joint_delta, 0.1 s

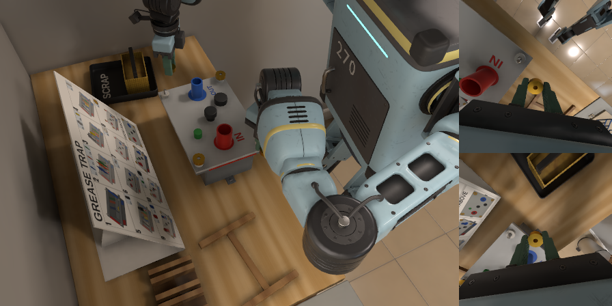R joints 94 49 -85 97 86 -90 -109, 482 -273 1012, 0 0 -100, -38 -92 0, 27. L joints 92 25 -89 124 83 -92 134, 307 56 1003, 0 0 -100, -58 82 0, 29. Torso joints 506. Base. Camera 559 524 1705, -19 -55 -81, -96 26 5

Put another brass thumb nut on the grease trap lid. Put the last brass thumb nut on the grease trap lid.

R529447506464521470255495 L523443530473538476643494 B500500500
